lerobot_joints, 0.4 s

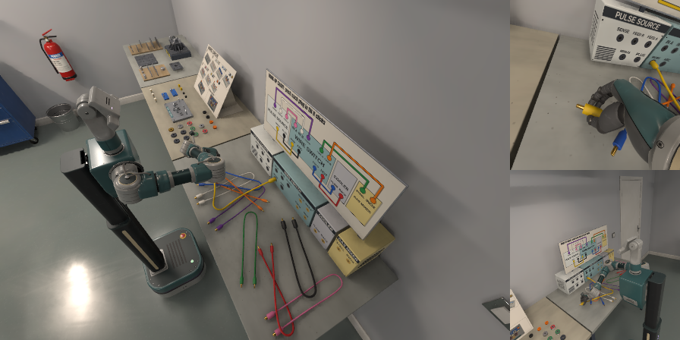R joints 80 5 -110 104 -148 84 -38, 484 163 906, 17 33 -93, 92 -39 3, 17, tips 14 31 124, 25 63 125, 6 64 125, -10 43 56, -22 42 50. Torso joints 742. Base. Camera 222 -870 1979, 31 57 -76, 88 -48 1
{"j1.pos": 80.4, "j2.pos": 4.7, "j3.pos": -109.7, "j4.pos": 103.5, "j5.pos": -148.1, "j6.pos": 84.2, "j7.pos": -38.3, "grip.pos": 18, "thumb_x.pos": 14.3, "thumb_y.pos": 31.0, "thumb_z.pos": 124.1, "index_x.pos": 24.5, "index_y.pos": 63.2, "index_z.pos": 125.4, "middle_x.pos": 6.4, "middle_y.pos": 63.7, "middle_z.pos": 125.0, "ring_x.pos": -10.1, "ring_y.pos": 43.1, "ring_z.pos": 55.7, "little_x.pos": -22.0, "little_y.pos": 41.9, "little_z.pos": 50.5, "t1.pos": 741.8, "forward.pos": 0.0, "left.pos": 0.0, "turn_left.pos": 0.0}

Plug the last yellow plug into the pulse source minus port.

{"j1.pos": 79.2, "j2.pos": -2.2, "j3.pos": -104.0, "j4.pos": 112.0, "j5.pos": -143.5, "j6.pos": 101.5, "j7.pos": -30.7, "grip.pos": 2, "thumb_x.pos": 21.1, "thumb_y.pos": 70.2, "thumb_z.pos": 104.0, "index_x.pos": 20.3, "index_y.pos": 41.7, "index_z.pos": 116.9, "middle_x.pos": 5.2, "middle_y.pos": 43.8, "middle_z.pos": 115.2, "ring_x.pos": -10.2, "ring_y.pos": 43.4, "ring_z.pos": 55.5, "little_x.pos": -21.5, "little_y.pos": 41.5, "little_z.pos": 50.7, "t1.pos": 740.9, "forward.pos": 0.0, "left.pos": 0.0, "turn_left.pos": 0.0}
